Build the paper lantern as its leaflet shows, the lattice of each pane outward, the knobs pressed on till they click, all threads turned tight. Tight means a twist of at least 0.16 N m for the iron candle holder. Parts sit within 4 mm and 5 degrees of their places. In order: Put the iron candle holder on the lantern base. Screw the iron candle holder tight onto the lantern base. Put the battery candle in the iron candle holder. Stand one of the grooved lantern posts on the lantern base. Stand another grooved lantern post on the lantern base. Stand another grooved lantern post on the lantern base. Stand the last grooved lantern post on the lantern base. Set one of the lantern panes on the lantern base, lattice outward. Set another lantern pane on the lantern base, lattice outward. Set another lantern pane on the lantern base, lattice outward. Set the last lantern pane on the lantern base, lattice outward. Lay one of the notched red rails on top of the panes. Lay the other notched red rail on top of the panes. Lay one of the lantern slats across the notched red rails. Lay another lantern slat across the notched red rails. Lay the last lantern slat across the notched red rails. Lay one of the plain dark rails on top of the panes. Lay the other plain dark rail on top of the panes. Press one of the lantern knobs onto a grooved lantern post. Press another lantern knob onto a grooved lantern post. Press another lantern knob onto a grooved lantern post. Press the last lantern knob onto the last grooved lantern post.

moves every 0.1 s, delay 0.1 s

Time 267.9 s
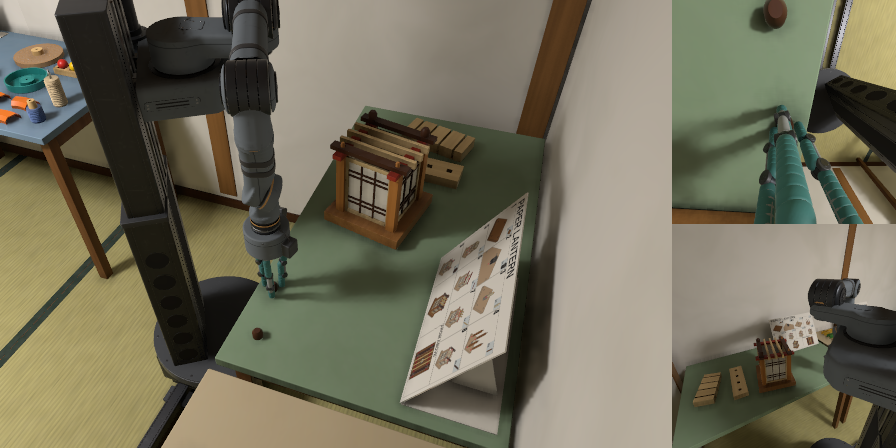C543 R460743459500600500412500453023e461610454

hold
hold
hold
hold
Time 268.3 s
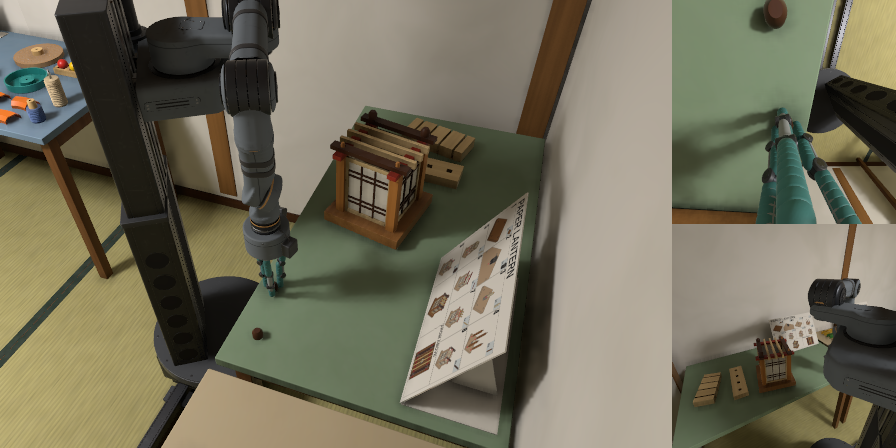C543 R460743459500600500412500453021e461610454

hold
R502487501
R506473503
R516461507
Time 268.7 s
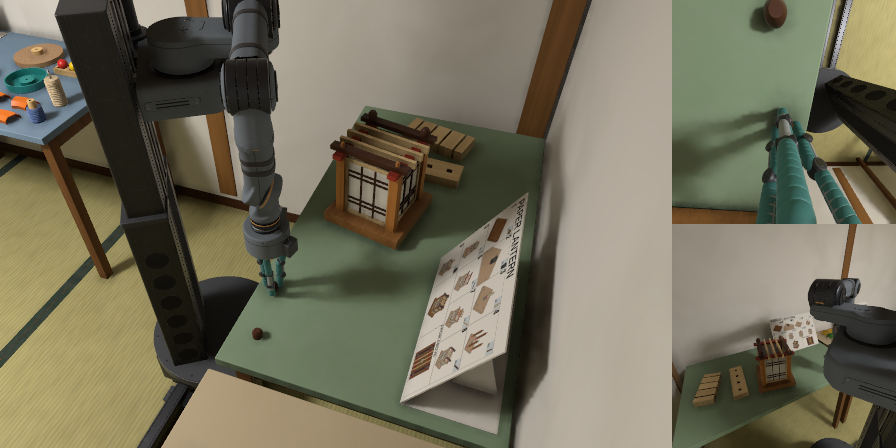C543 R461740459500600499412500453021e462605455

R527454512
R535451515
R539451518
R539452521
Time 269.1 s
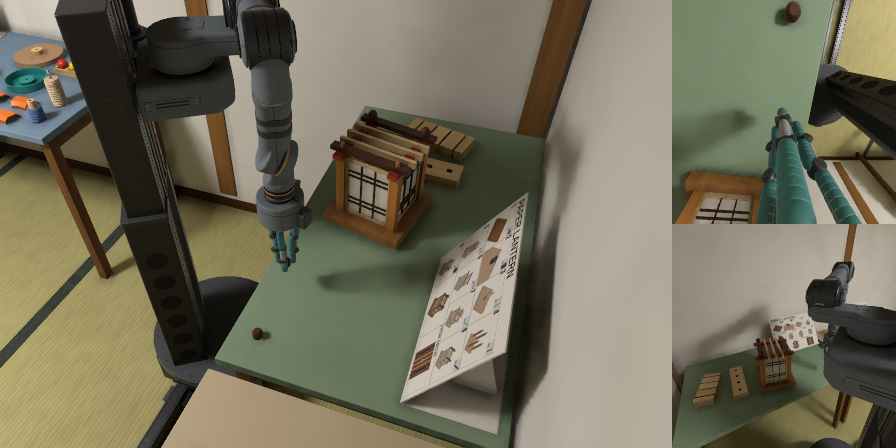C543 R473720464500600499412499453021e475584467

R538454524
R540457526e522461544
R543460527e519467552
R545462528e517471554
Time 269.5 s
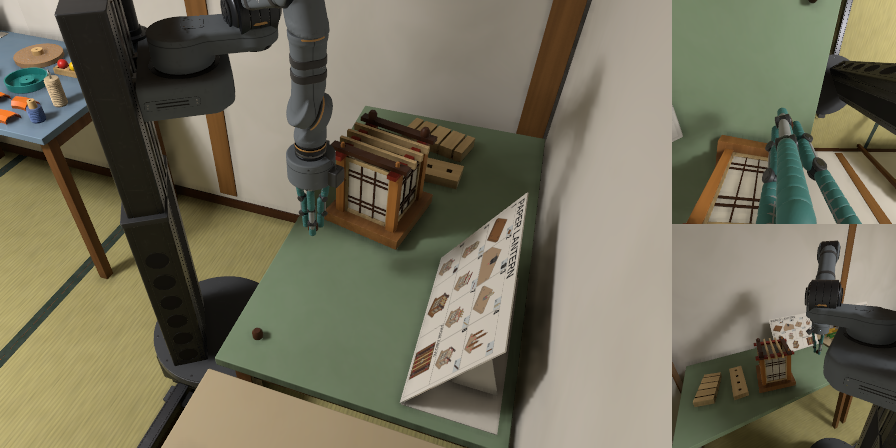C543 R489701473500600500412500453021e485567486

R546465531e516476548
R547466530
R547467530
R548468531501500499500
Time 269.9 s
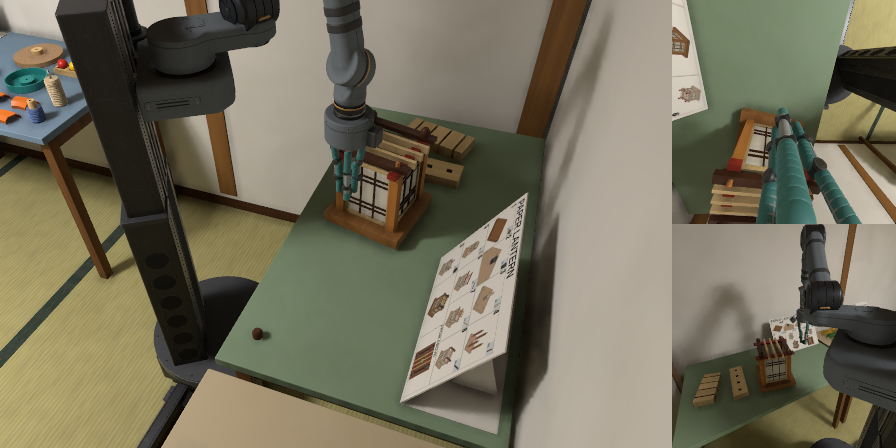C543 R509686486499600499412499453021e491558506

R548471532
R546477531
R542485527
R527502517
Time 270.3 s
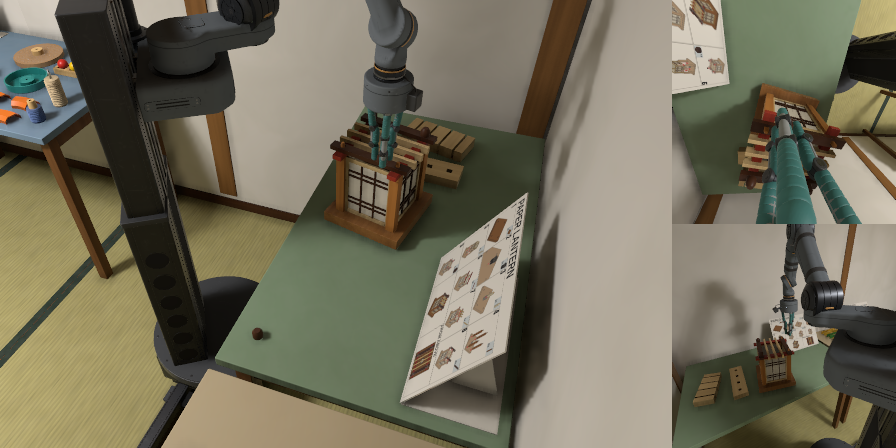C543 R528675499500600499412499453021e496556518

R512515508
R503514502
hold
R500500500
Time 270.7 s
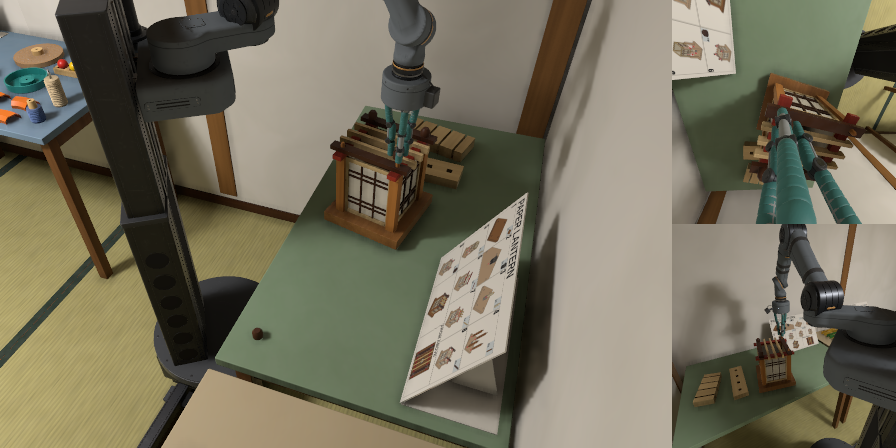C543 R534679502500600500412500453021e499559518

hold
R501501500
R501504499
R501508499
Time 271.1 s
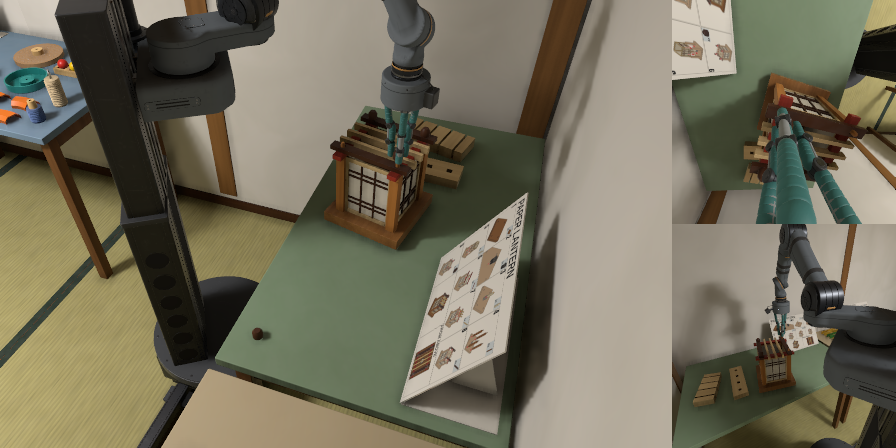C543 R534679502500600500412500453021e499560518

R500509500
R500509500
R500508500
R500507500
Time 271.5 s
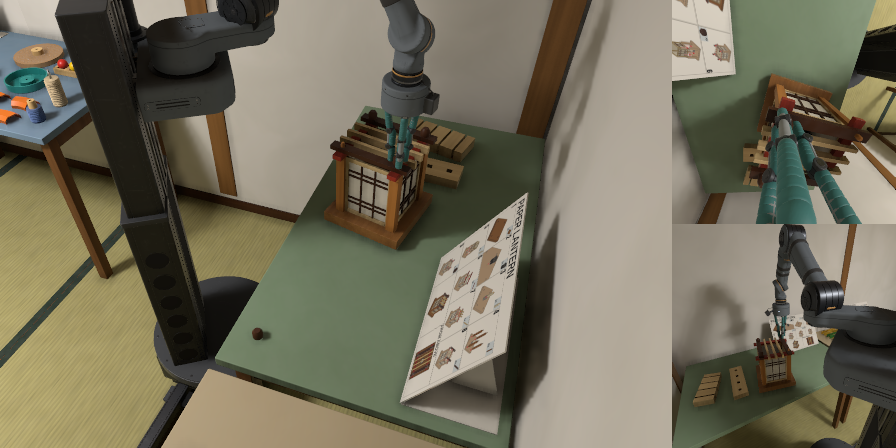C543 R534683502500600500412500453021e501562517

R500507500
R500507500
hold
R500507500
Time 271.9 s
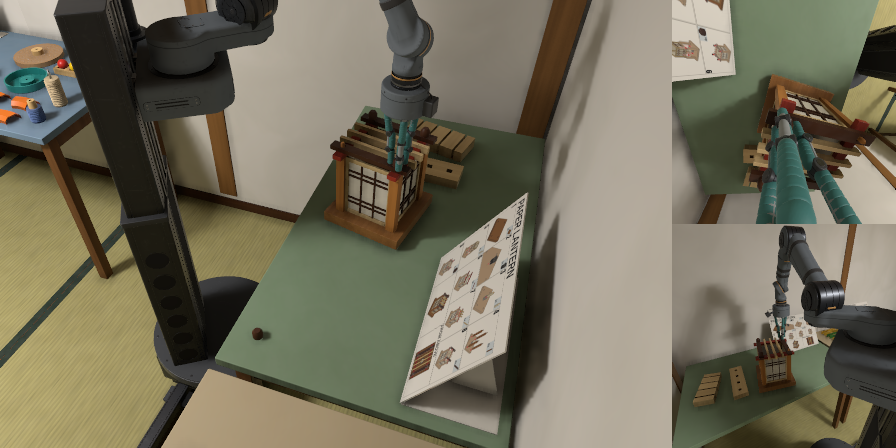C543 R534684502501600500412501453021e501563517

hold
hold
R500503501
R500501501500500501511
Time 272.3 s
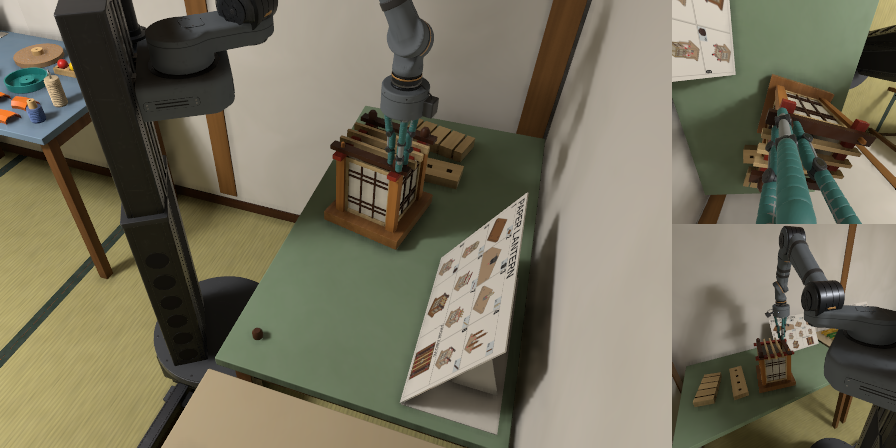C543 R534684501501600500412500453021e501563517

R500500500
hold
hold
hold
